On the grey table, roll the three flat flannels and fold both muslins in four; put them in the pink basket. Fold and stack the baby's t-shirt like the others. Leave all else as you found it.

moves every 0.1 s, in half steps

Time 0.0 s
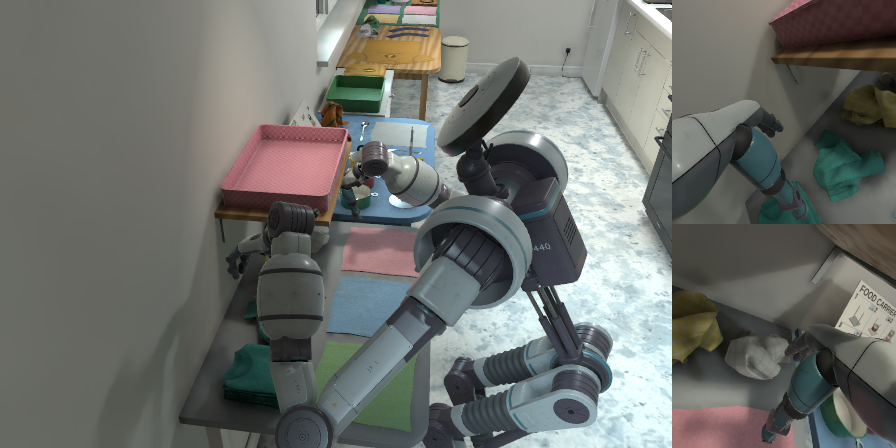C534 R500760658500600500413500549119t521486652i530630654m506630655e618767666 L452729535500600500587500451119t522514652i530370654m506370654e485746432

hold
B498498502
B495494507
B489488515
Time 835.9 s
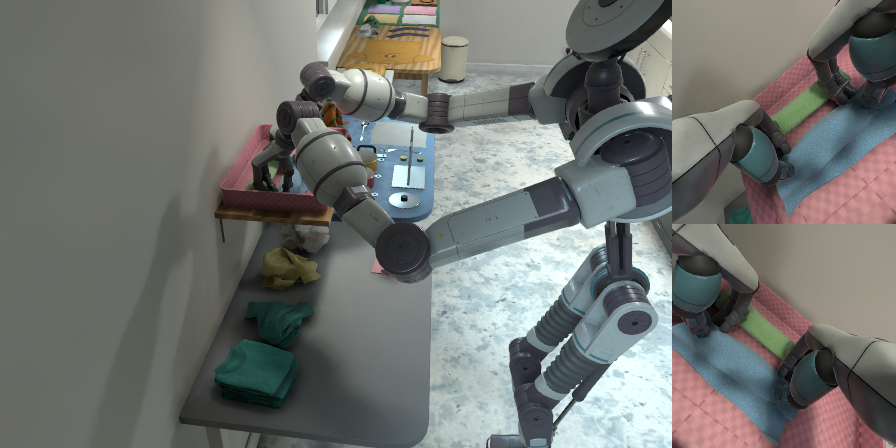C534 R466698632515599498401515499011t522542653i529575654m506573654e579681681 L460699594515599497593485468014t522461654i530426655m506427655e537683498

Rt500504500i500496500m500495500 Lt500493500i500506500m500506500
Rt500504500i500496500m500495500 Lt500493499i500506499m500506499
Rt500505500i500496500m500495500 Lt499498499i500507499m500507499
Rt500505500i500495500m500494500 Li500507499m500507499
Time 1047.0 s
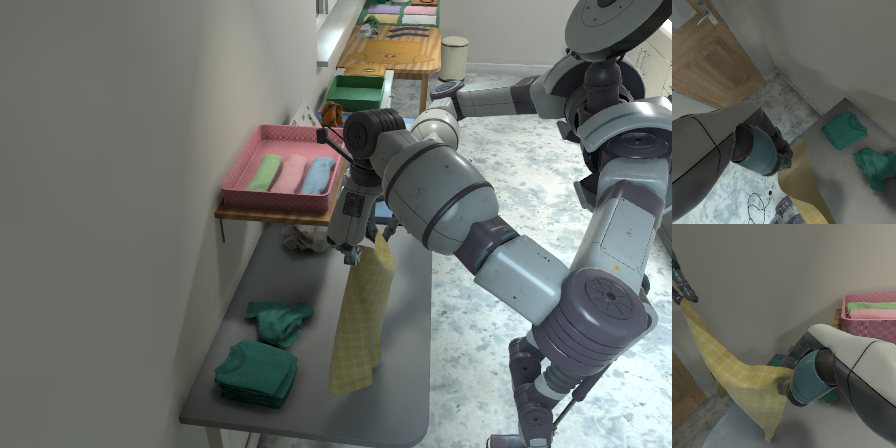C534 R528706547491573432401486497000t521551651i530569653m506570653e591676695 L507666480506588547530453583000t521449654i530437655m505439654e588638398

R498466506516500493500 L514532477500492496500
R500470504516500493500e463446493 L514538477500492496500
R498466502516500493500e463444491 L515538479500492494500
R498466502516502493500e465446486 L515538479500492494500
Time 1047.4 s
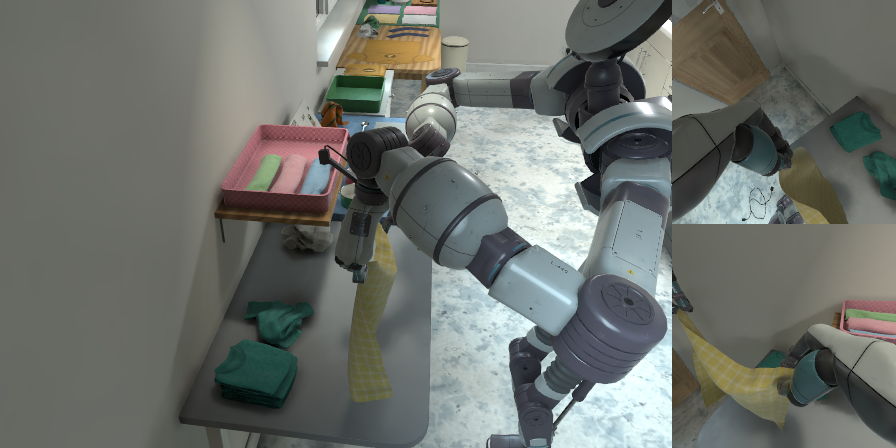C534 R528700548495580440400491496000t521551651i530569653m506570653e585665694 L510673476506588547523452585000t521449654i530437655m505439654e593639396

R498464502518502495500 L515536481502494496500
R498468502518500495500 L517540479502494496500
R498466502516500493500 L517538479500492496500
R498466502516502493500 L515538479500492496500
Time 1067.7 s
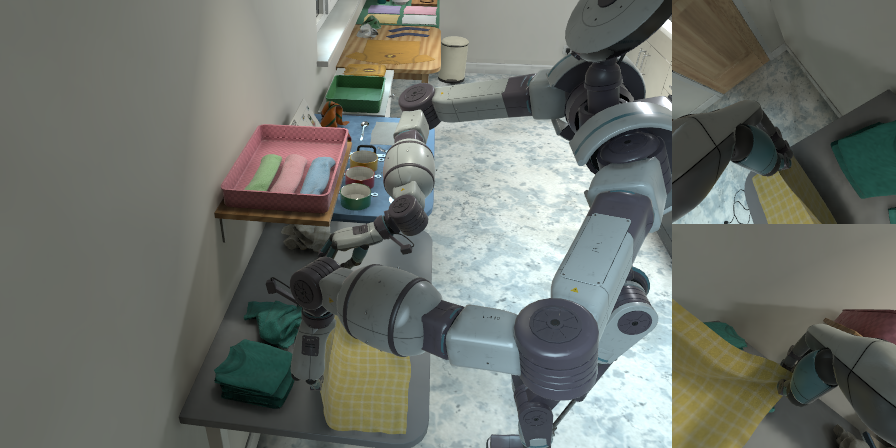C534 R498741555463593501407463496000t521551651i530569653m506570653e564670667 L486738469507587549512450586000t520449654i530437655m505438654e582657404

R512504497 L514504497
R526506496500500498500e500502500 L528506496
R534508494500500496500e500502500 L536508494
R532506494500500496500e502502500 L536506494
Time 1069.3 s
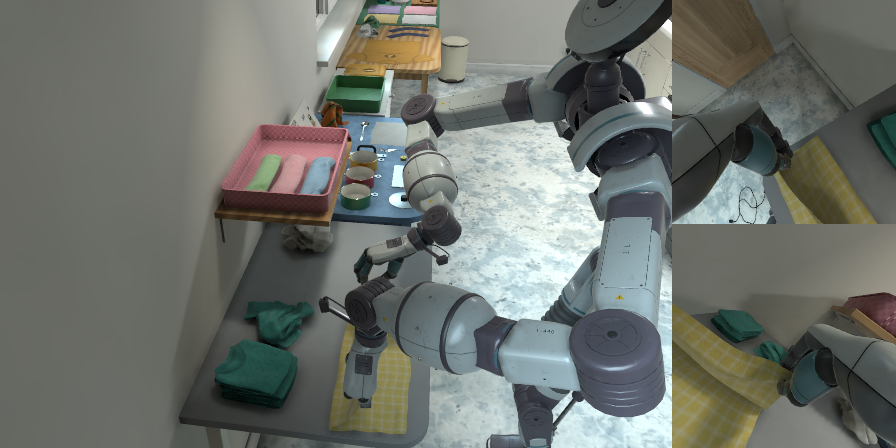C534 R523751551470595499405470496000t521551651i530569653m506570653e566678666 L513748465507587549512450586000t520449654i530437655m505438654e599654394

R530522496e506518494 L534524494
R530522496500500498500e506518494 L532526496
R528524494500500496500 L532526496
R526522494 L532526494
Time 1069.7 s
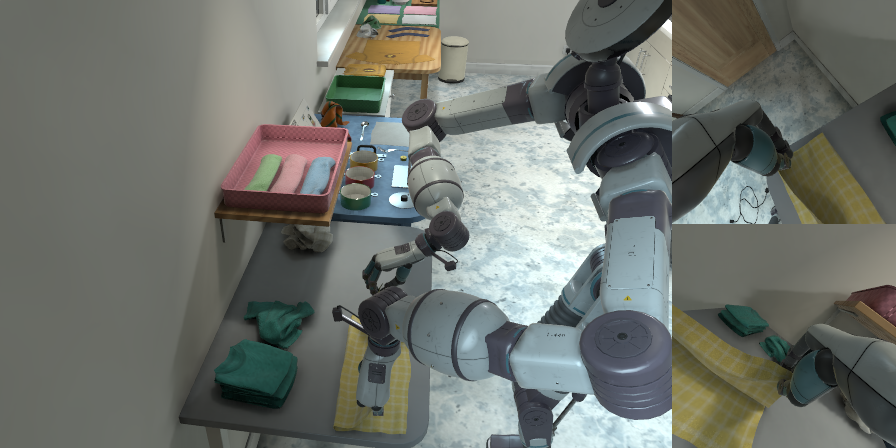C534 R529755550471596499404471496000t521551651i530569653m506570653e567682665 L520753464507587549512450586000t520449654i530437655m505438654e603653392

R528524496500500498500 L532526494
R528526496500500498500 L530526496
R526526498500500498500e506516494 L528528496
R522526498500500498500e504514494 L526530496
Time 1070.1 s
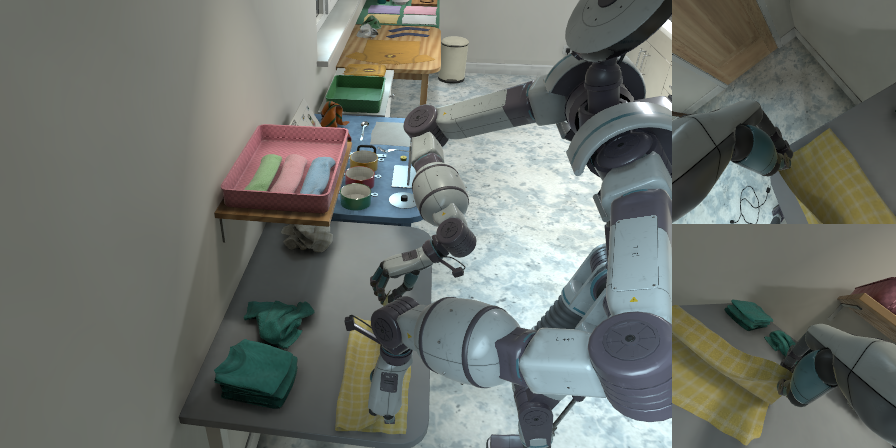C534 R535760550472596499404472496000t521551651i530569653m506570653e569686664 L526759463507587550512450586000t520449654i530437655m505438654e606653391

R520528497e506516494 L524532496
R520530497500500498500e508520493 L524532496
R520528497e508518493 L522530496
R520530499500500498500e508518493 L522532496
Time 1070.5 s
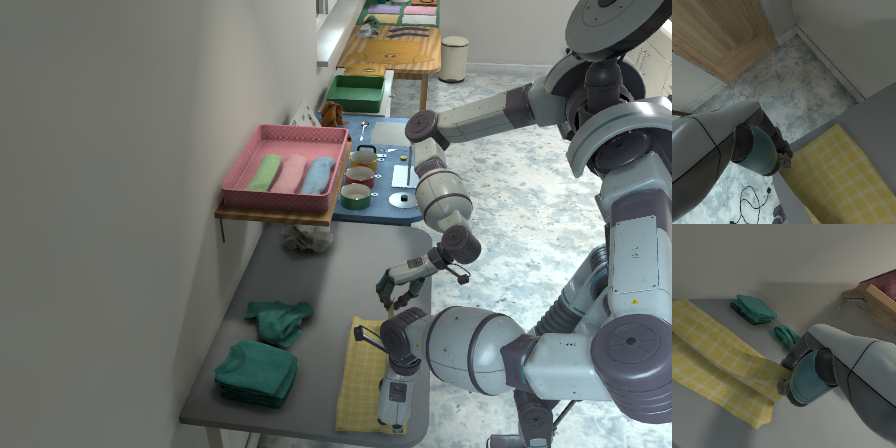C534 R539766549473596499404473496000t521551651i530569653m506570653e570690662 L530765462507587550512450586000t520449654i530437655m505438654e607653391

R520530499 L522534496
R518528499 L522532496498500500500
R512516497 L514518497
L506506500
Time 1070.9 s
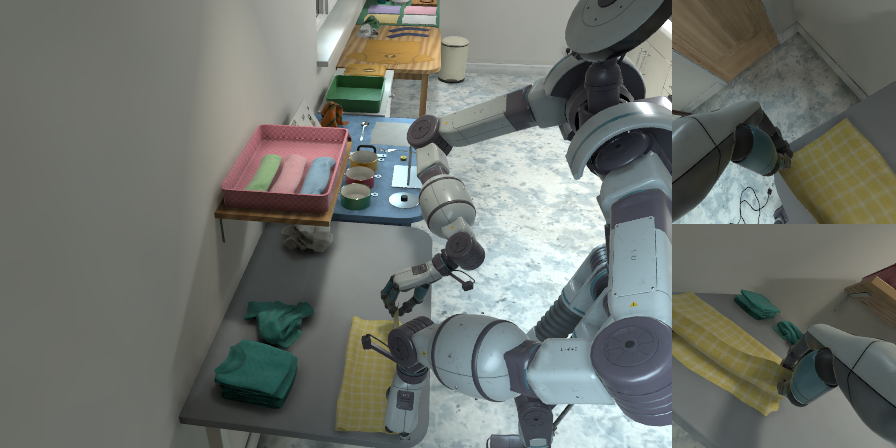C534 R542771549474596499404474496000t521551651i530569653m506570653e572694661 L534770461507587549512451586000t520449654i530437655m505438654e608654391

hold
R500502500
hold
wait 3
R500502502
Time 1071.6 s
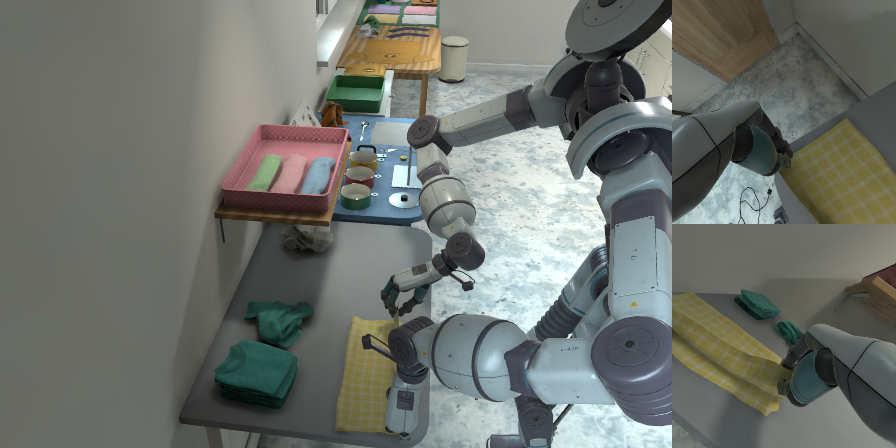C534 R542771549474597499404474496000t521551651i530569653m506570653e572694661 L534770461507587549512451586000t520449654i530437655m505438654e608654391

hold
hold
hold
hold
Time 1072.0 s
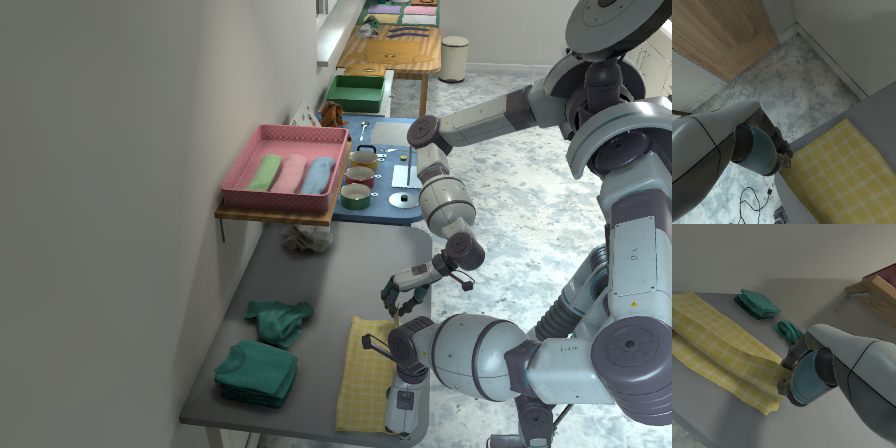C534 R542771549474597499404474496000t521551651i530569653m506570653e572694662 L534770461507587549512451586000t520449654i530437655m505438654e608654391

hold
hold
hold
hold
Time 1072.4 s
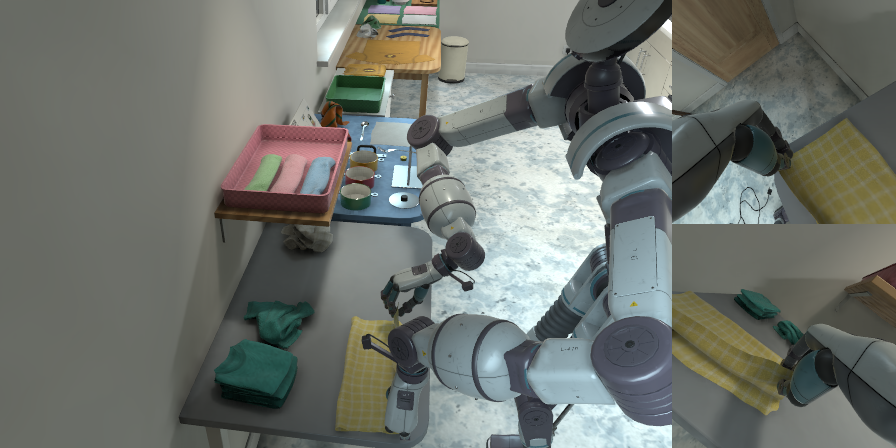C534 R542771549474597499404474496000t521551651i530569653m506570653e572694662 L534770461507587549512451586000t520449654i530437655m505438654e608654391

hold
hold
hold
hold
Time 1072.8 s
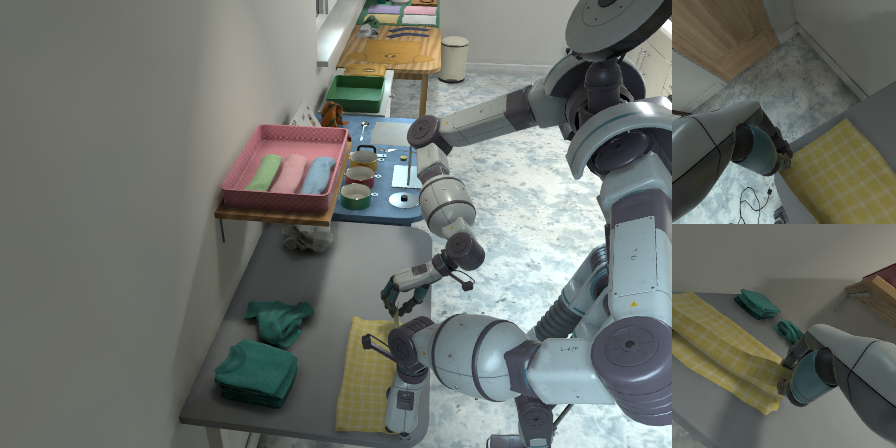C534 R542771549474597499404474496000t521551651i530569653m506570653e572694662 L534770461507587549512451586000t520449654i530437655m505438654e608654391

hold
hold
hold
hold
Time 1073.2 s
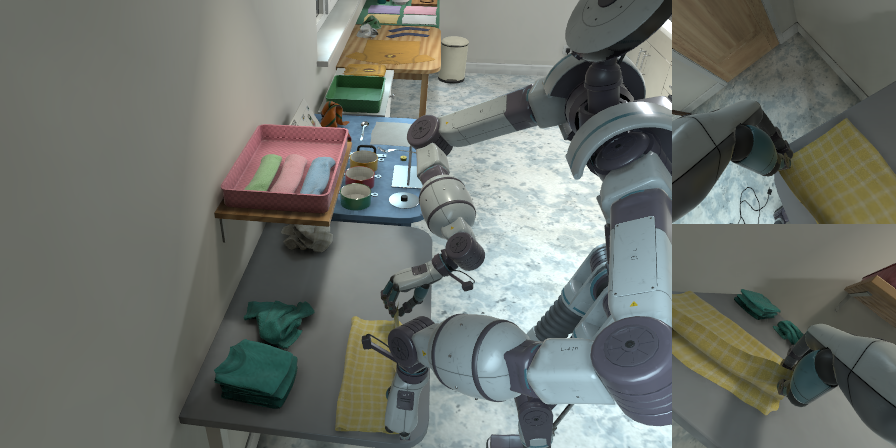C534 R542771549474597499404474496000t521551651i530569653m506570653e572694662 L534770461507587549512451586000t520449654i530437655m505438654e608654391

hold
hold
hold
hold
hold
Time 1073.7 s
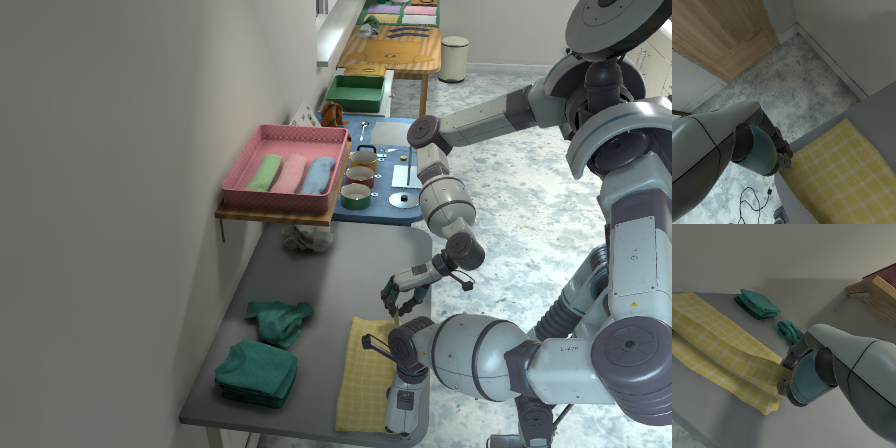C534 R542771549474597499404474496000t521551651i530569653m506570653e572694662 L534770461507587549512451586000t520449654i530437655m505438654e608654391

hold
hold
hold
hold
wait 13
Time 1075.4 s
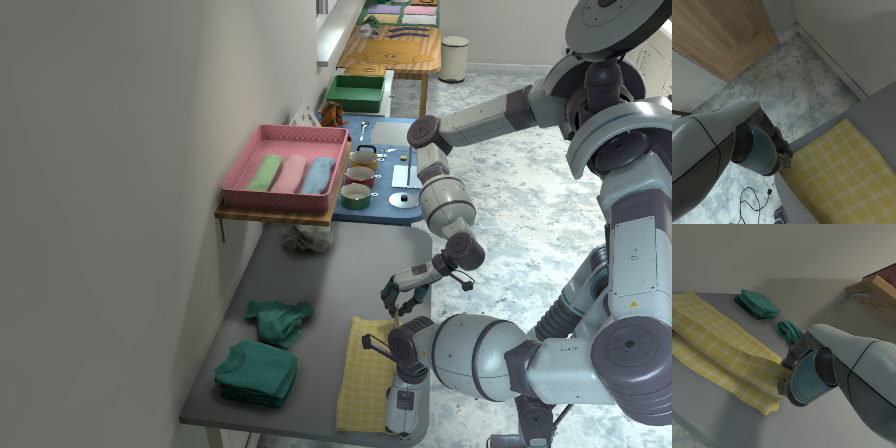C534 R542771549474597499404474496000t521551651i530569653m506570653e572694662 L534770461507587549512451586000t520449654i530437655m505438654e608654391

hold
hold
hold
hold
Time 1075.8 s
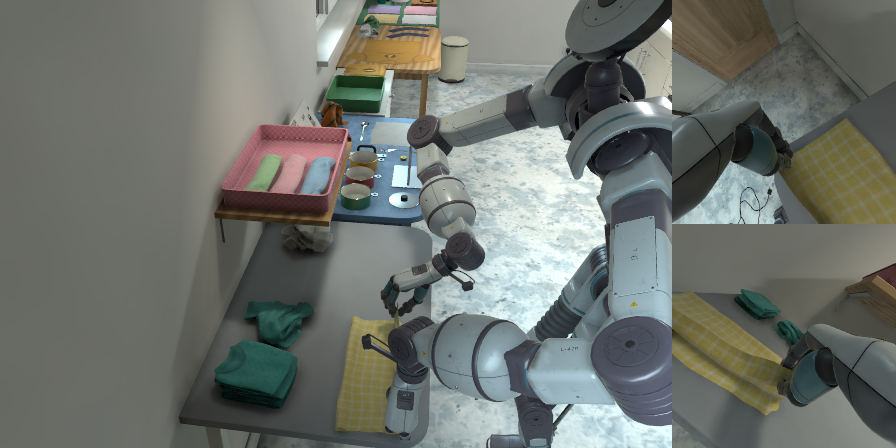C534 R542771549474597499404474496000t521551651i530569653m506570653e572694662 L534770461507587549512451586000t520449654i530437655m505438654e608654391

hold
hold
hold
hold
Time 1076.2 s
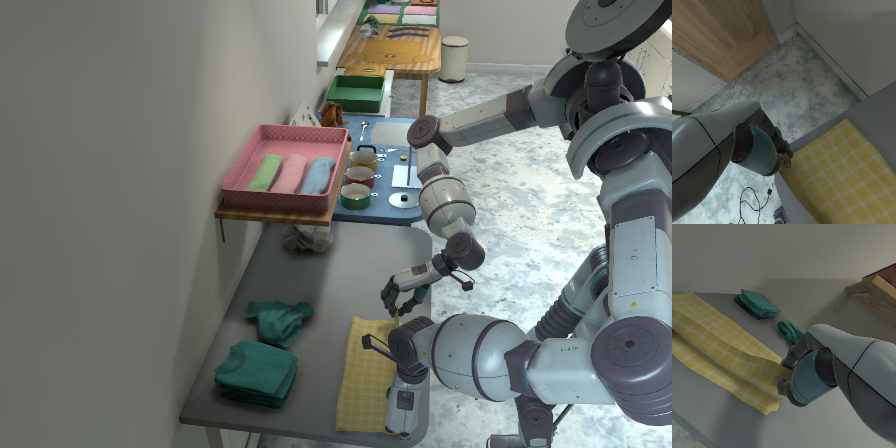C534 R542771549474597499404474496000t521551651i530569653m506570653e572694662 L534770461507587549512451586000t520449654i530437655m505438654e608654391

hold
hold
hold
hold
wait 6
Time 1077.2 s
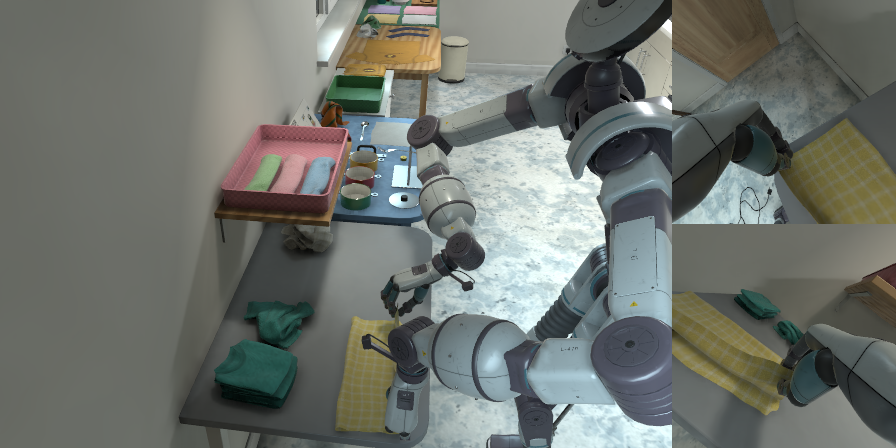C534 R542771549474597499404474496000t521551651i530569653m506570653e572694662 L534770461507587549512451586000t520449654i530437655m505438654e608654391

hold
hold
hold
hold
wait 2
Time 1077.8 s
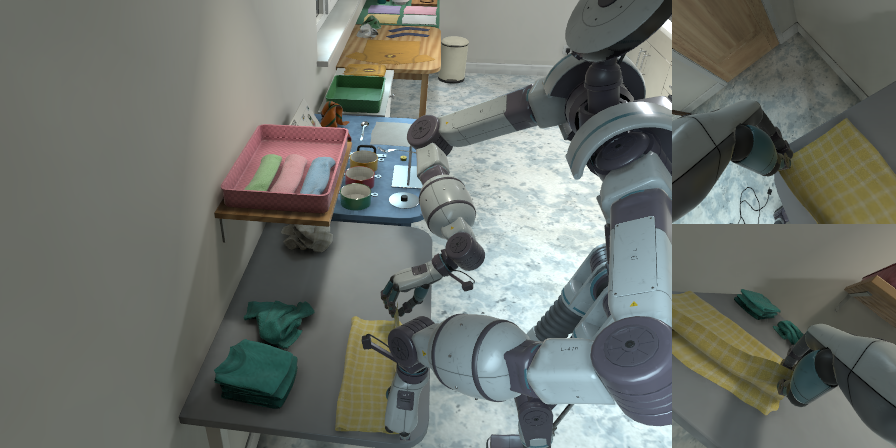C534 R542771549474597499404474496000t521551651i530569653m506570653e572694662 L534770461507587549512451586000t520449654i530437655m505438654e608654391

hold
hold
hold
hold
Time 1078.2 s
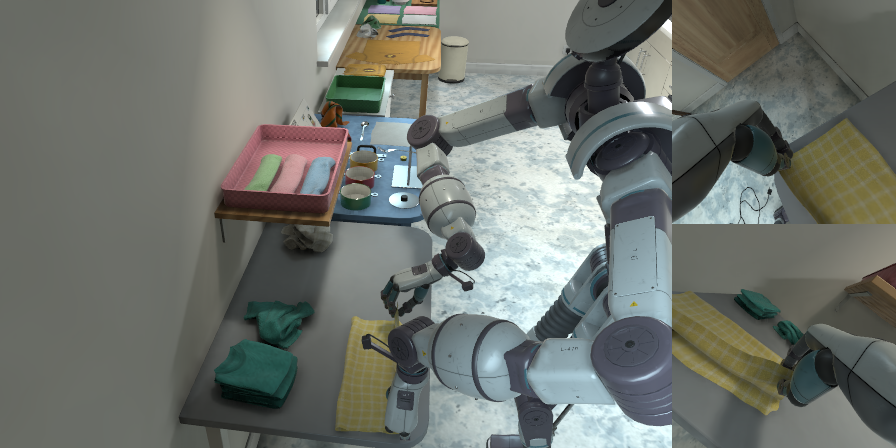C534 R542771549474597499404474496000t521551651i530569653m506570653e572694662 L534770461507587549512451586000t520449654i530437655m505438654e608654391

hold
hold
hold
hold
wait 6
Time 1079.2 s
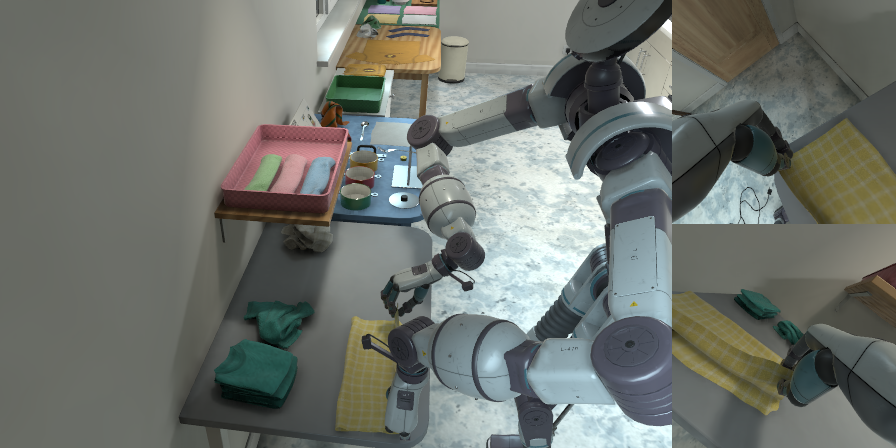C534 R542771549474597499404474496000t521551651i530569653m506570653e572694662 L534770461507587549512451586000t520449654i530437655m505438654e608654391

hold
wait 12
R508506497500500506500 L506506500500498504500
R514512497503500512500 L514512499501496508500
R518516497503500516500e505522484 L518516497499496508500
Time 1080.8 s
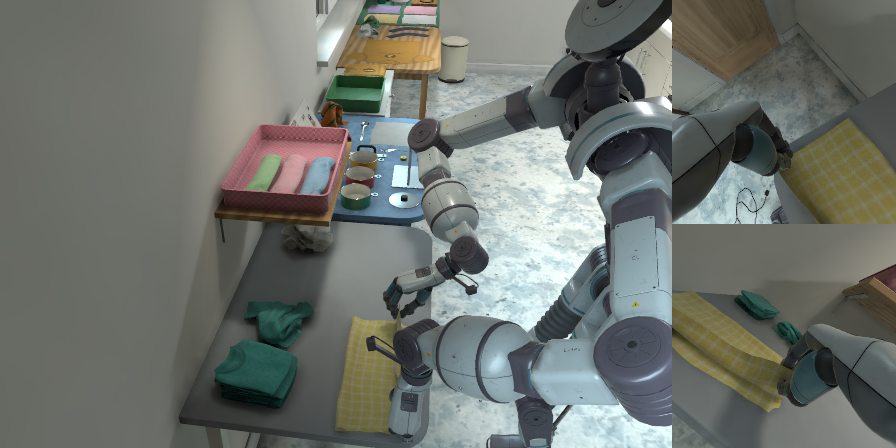C534 R543772548469595500405469496000t521551651i530569653m506570653e573696661 L535772461503587549512451586000t520449654i530437655m505438654e609654390

R516512497503500516500e503520482 L516514497499496510500
R518516499503500516500e505522484 L518516499499496508500
R518518499503500516500e507524483 L520516499499496508500
R516516497501500516500e507524481 L516514499499494510500
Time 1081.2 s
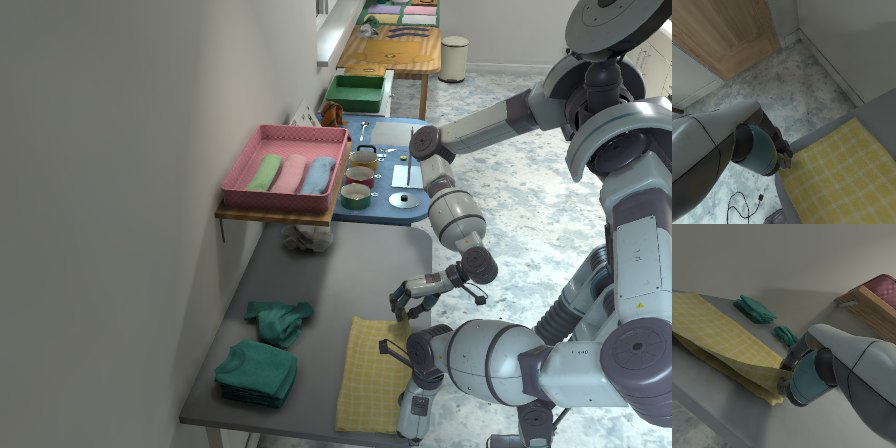C534 R546775548459591502409459495000t521551651i530569653m506570653e574700657 L538775461497588548513453587000t520449654i530437655m505438654e611654389

R516514497501500516500e509524481 L516514499499494510500
R516516497503500518500e517532485 L516516499499494510500
R514514497503500520500e523538486 L514512497499496510500
R516516497503500520500e527542488 L516514499499496510500
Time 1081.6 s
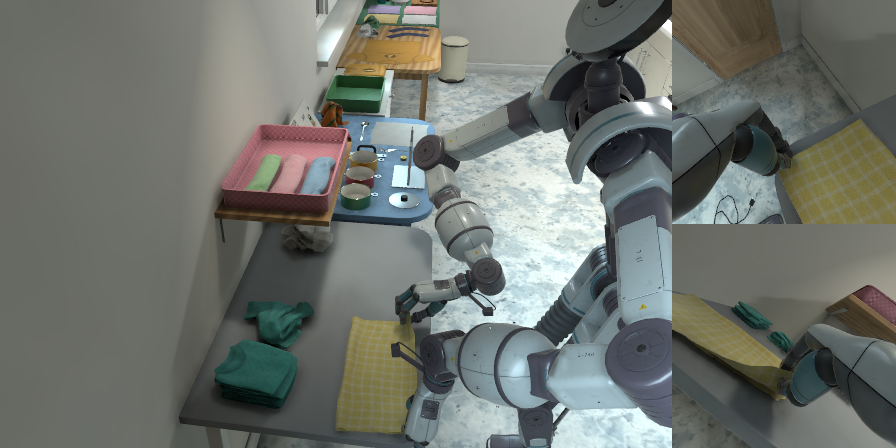C534 R549778548448585503415448494000t521551651i530569653m506570653e577706654 L541778460489588547513455588000t520449654i530437655m505438654e613653389

R518516497503500520500e529542488 L516516499499494510500
R514514497503500520500e529538488 L512514499499494510500
R514514495501500518500e527534488 L512512499499496510500
R510510497501500512500e518524493 L508508499
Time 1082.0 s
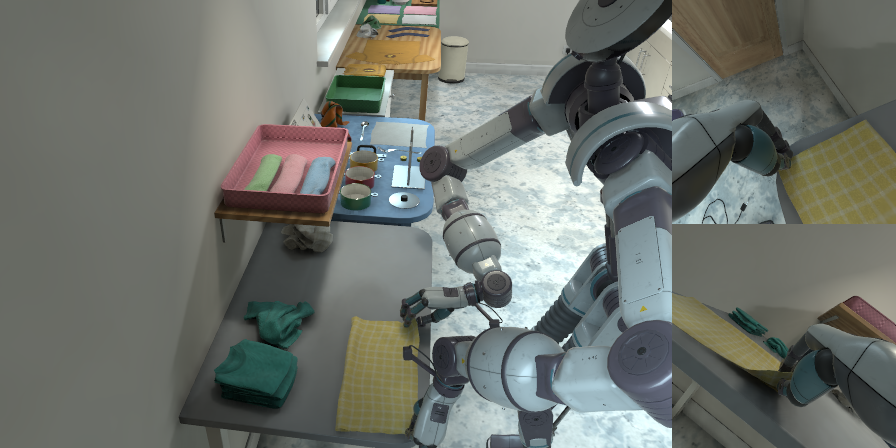C534 R552780547437578504422438494000t521551651i530569653m506570653e582714652 L543781460481587545513456589000t520449654i530437655m505438654e614654389

L504502500498498504500
hold
hold
hold
hold
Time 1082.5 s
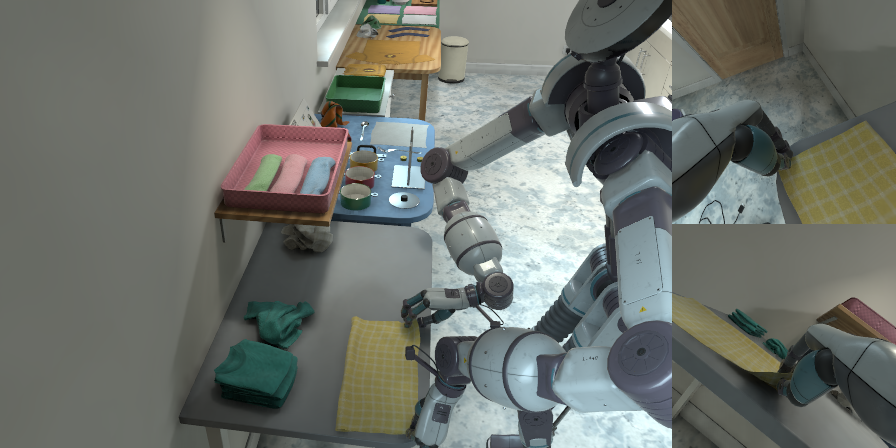C534 R552780547436577504423437493000t521551651i530569653m506570653e583715652 L544781460480587545513457589000t520449654i530437655m505438654e614654389

hold
hold
hold
hold
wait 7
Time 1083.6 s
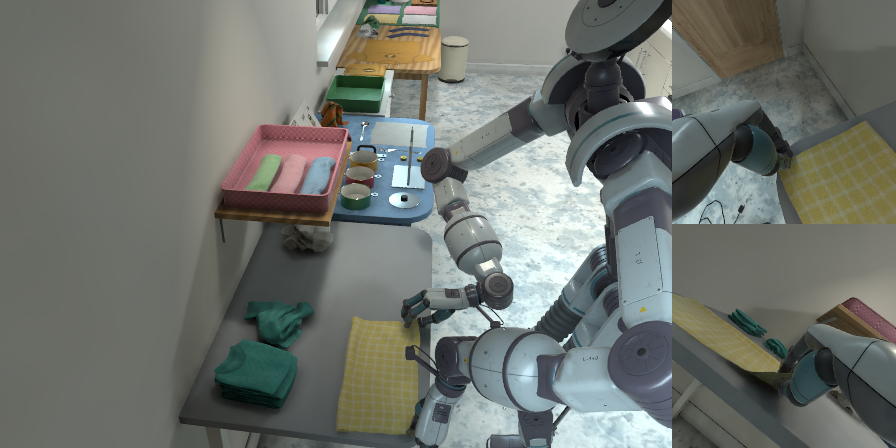C534 R552780547436577504423437493000t521551651i530569653m506570653e583715652 L544781460480587545513457589000t520449654i530437655m505438654e614654389

hold
hold
hold
hold
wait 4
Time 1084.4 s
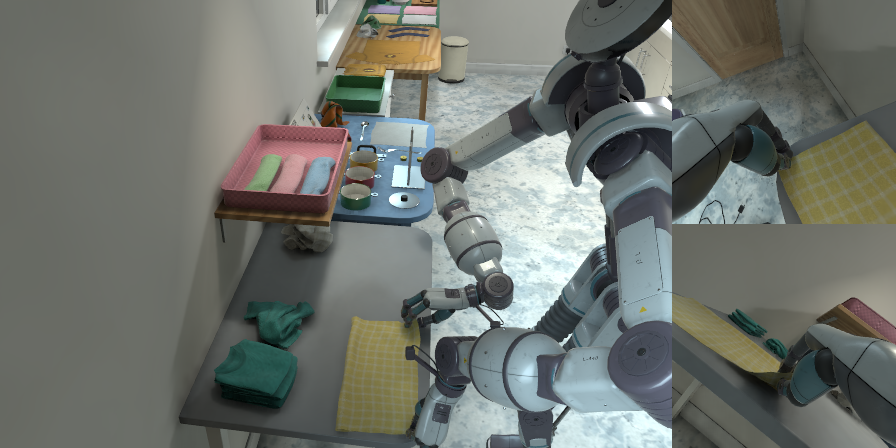C534 R552780547436577504423437493000t521551651i530569653m506570653e583715652 L544781460480587545513457589000t520449654i530437655m505438654e614654389

hold
hold
hold
hold
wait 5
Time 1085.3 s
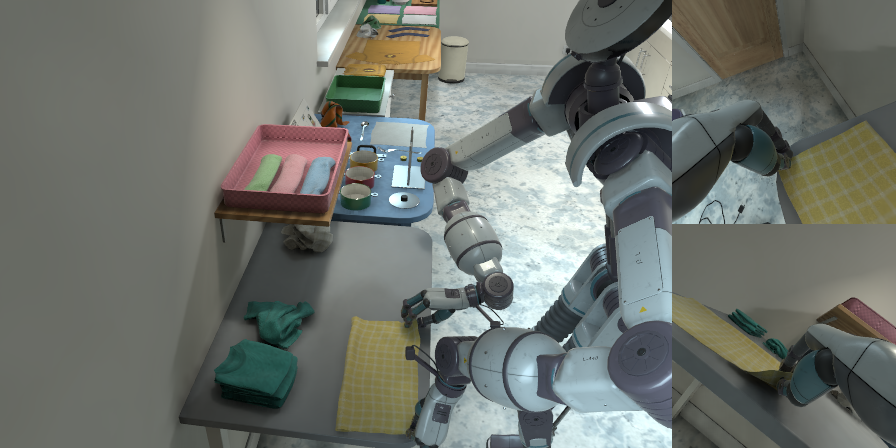C534 R552780547436577504423437493000t521551651i530569653m506570653e583715652 L544781460480587545513457589000t520449654i530437655m505438654e614654389

hold
R500498500t501501500i500499500m500501501e508506503 Lt502490496i499507497m501500499
R500496500t500493501i500505501m500506501e517510509 Lt501502498i500494501m500491500
R500496500t500485502i500512501m500511501e521514511 L500498500t501515500i500486501m500487500
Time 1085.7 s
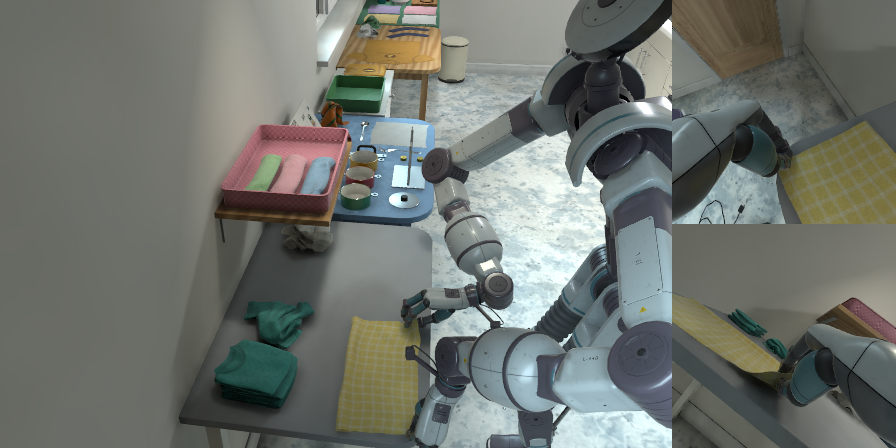C534 R552780547437577505423437493001t522550651i530570653m506572653e585716653 L544781460480587545513457589000t521449653i530435655m506436653e614654389

R500494500t500483502i500513501m500512501e521512511 L500496500t501518501i500482500m500486501
Re521514511 Lt500515501i500483500m500486501
R500496500e523512510 L500496498t500507500i500493499m500491501
R502498500e523514508 L500498498
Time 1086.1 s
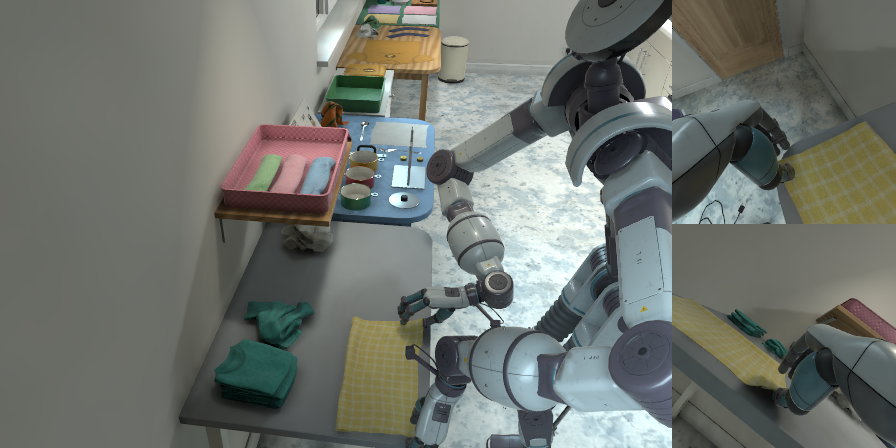C534 R552779547437577505423437494028t521534653i530583654m506583654e589719655 L544780460480587545513457589029t521467653i530416655m506418654e614654389

Re521512509 L500496498
R500498500 L500498500
R500496500 L500496500
hold
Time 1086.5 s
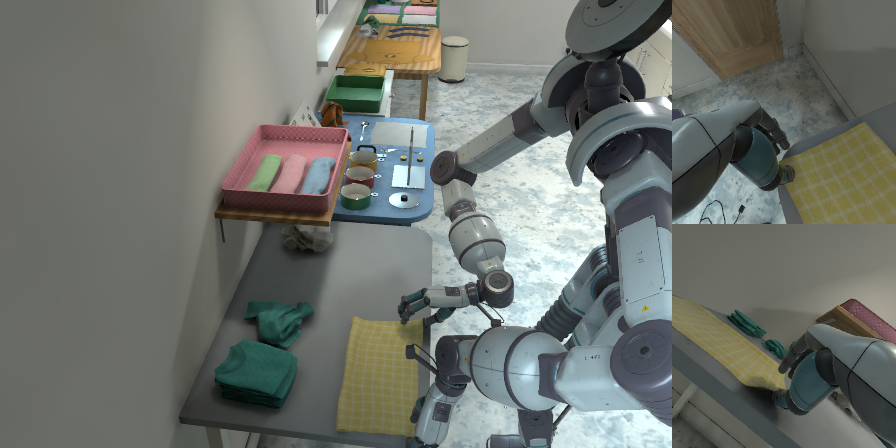C534 R552778547436577504423437493030t522533653i530583654m506584654e592720656 L544779460480587545513457589030t521467653i530417655m506417655e615653388

L500500498
hold
hold
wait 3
R510498501t500497500i500503500m500502500 L504494498t500503500i500497500m500497500
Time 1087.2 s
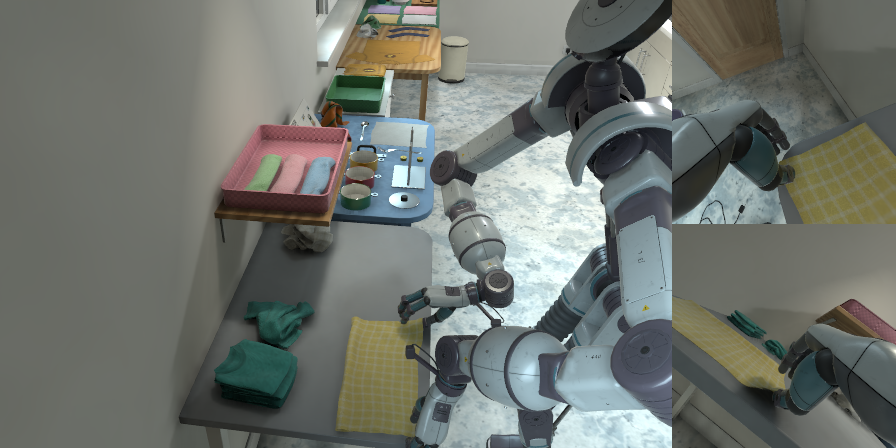C534 R552778547436577504423437493030t522533653i530583654m506584654e592720656 L544779460480587545513457589030t521467653i530417655m506417655e615653388

R520498505 L508488495
R526498506i500502500 L510484493t500502500m500498500
R527498508e527514512 L510484493
R526498506e535520514 L508484495
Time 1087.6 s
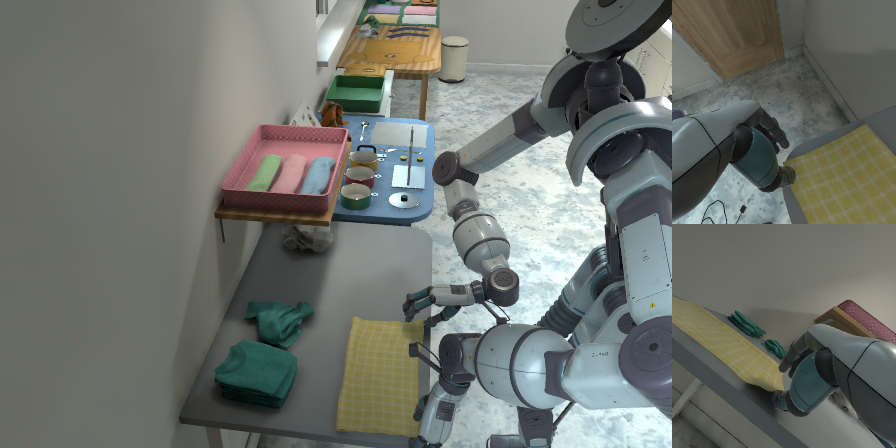C534 R556778548436577504423437493035t521530653i530586654m505586654e595721657 L545777458480587545513457589035t521470653i530414655m506414655e617651387

R524496506t500498500i500502500m500502500e533516516 L508482497t500501500i500499500m500499500
R513482511502494494500t500497500m500503500e512494525 L502476504498506498500t500503500i500498500m500498500
R499470518505490488500e495470540 L495468510496510494500i500498500m500498500
R491464521505488482500e483456547 L491466517494512494500
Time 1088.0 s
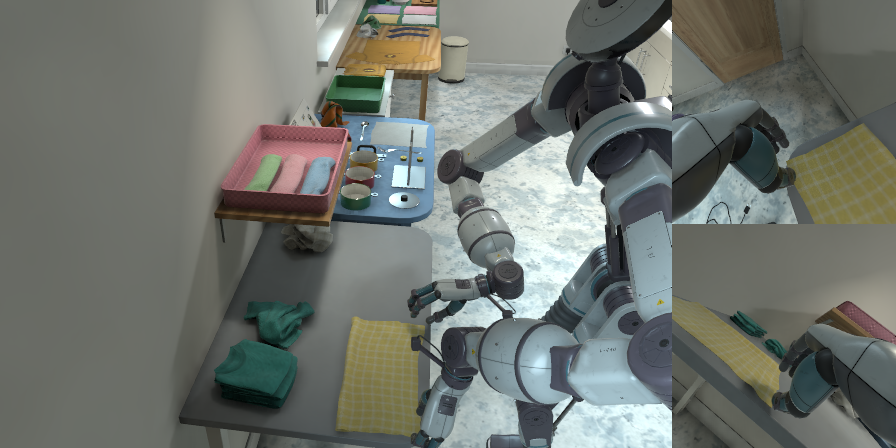C534 R559775550440580504421440490039t521528653i530588654m505588654e598721663 L546772459483588544515458590039t521472653i530413655m506412655e618648387

R491462521505488480500e481452545 L491464519494512494500
R495462518505488480500e481450543 L493468519492514495500
R495462518505486482500e483450543 L491464519492514495500
R495462518505486482500e483448541 L493464519494512494500
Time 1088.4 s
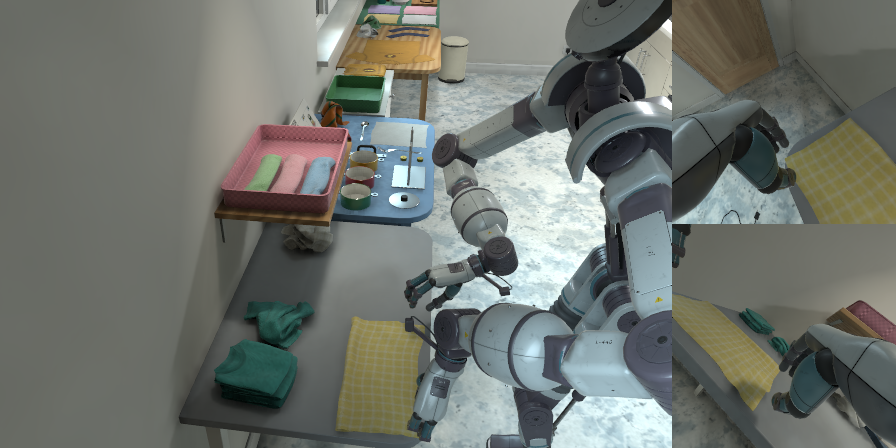C534 R559767554451587502415452480040t521528653i530588654m505588655e594711672 L545764463490591540522462590040t521472653i530412655m506412655e617648387

R493464521505488482500e483448541 L493466517494512494500
R491460521505488482500e483444539 L491464519494512494500
R493464519505488482500e486446535 L493468519494512494500
R497476512503492488500e492464523 L495480510496508496500
